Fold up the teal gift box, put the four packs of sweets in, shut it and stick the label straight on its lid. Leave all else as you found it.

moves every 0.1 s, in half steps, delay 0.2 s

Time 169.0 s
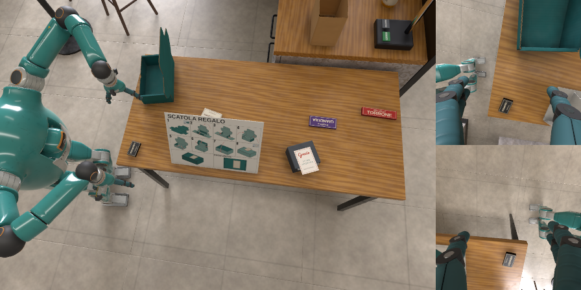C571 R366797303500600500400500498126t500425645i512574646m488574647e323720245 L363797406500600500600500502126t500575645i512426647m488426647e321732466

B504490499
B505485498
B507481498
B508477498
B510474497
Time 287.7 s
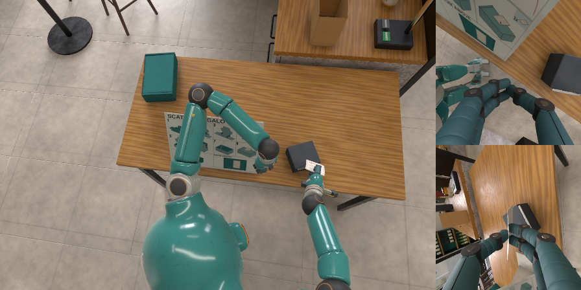C571 R571788315526570567477572435000t500494645i512507645m488505647e556707214 L522798322500600500590500543000t500504645i512496646m488496646e465728368

R493494448503550497500e486482499
R493494446501550498500
R493496446501548498500
R493496446501548498500
R493498446501550498500e491498518
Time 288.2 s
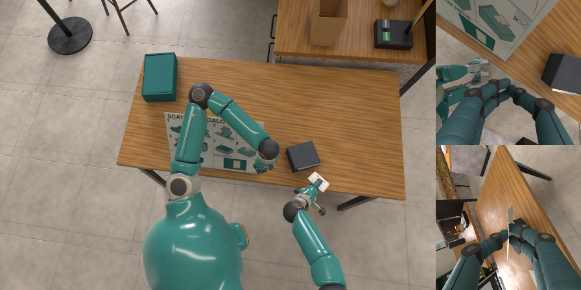C571 R571787301552568551452573452000t500494645i512507645m488505647e555705211 L522798322500600500590500543000t500504645i512496646m488496646e465729368

R494498450501548498500e495502517
R495500457501540498500
R497496469501528498500
R498498484500514500500
hold
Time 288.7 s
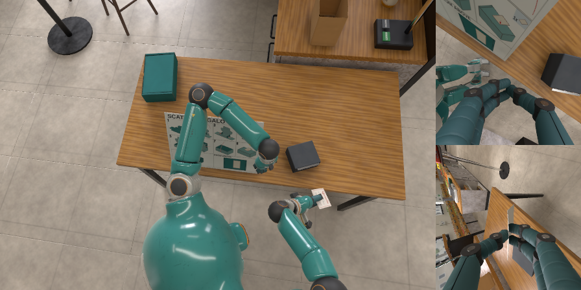C571 R570786287569567527438575476000t500494645i512507645m488505647e552704215 L522798322500600500590500543000t500504645i512496646m488496646e465729368

hold
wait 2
B499501500
B494503498
B486506495
B478510491
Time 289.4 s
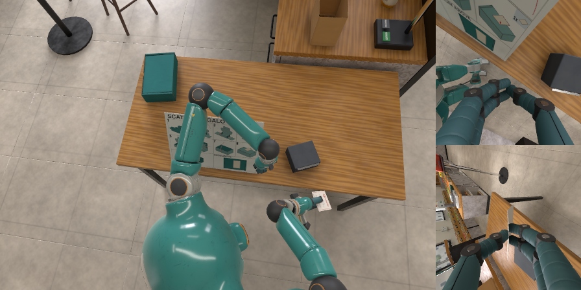C571 R570786286570567524437574478000t500494645i512507645m488505647e551703216 L522798322500600500590500543000t500504645i512496646m488496646e465729368

B470514489
B462517486
B456520483
B450523481
B445525480
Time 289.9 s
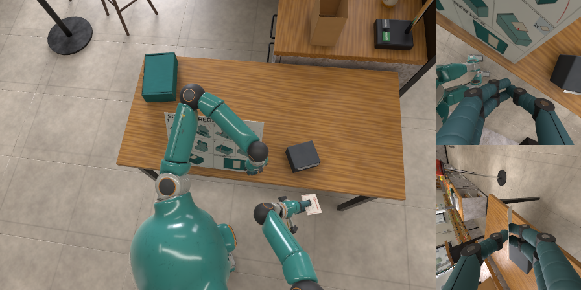C571 R555787281571567522436574480000t500494645i512507645m488505647e530703211 L509798319500600500592500539000t500504645i512496646m488496646e452729368

B442527478
B440529477
B438530476
B438529477
B438529477
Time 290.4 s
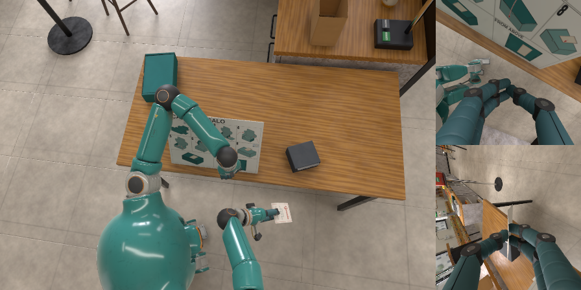C571 R527786274572567516435574485000t500494645i512507645m488505647e500703207 L484798315500600500595500532000t500504645i512496646m488496646e433729368

B440528477
B443527478
B448524480
B453522482
B459519484
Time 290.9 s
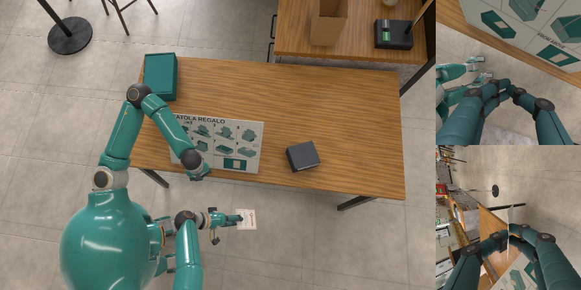C571 R493786269574567510434574491000t500494645i512507645m488505647e461703204 L454798313500600500597500524000t500504645i512496646m488496646e407729370

B465516487
B473512490
B481509493
B489505496
B495502498
